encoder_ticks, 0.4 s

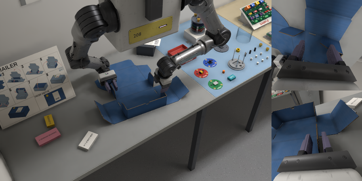R joints -35 7 -86 44 -101 -106 -36, -156 -90 869, 96 -8 -26, -8 -100 0, 30. L joints -2 39 -88 123 14 -86 -8, -9 130 915, -26 2 -96, 96 -7 -26, 68. Torso joints 600. Base. Camera 1056 -610 2151, -62 34 -70, 50 87 -2
1650,2128,1066,2554,897,843,1636,30,2020,2493,1051,3449,2211,1071,1962,68,600,0,0,2048

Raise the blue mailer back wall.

1650,2129,1065,2557,896,843,1634,0,2021,2492,1053,3443,2218,1073,1960,68,599,0,0,2048
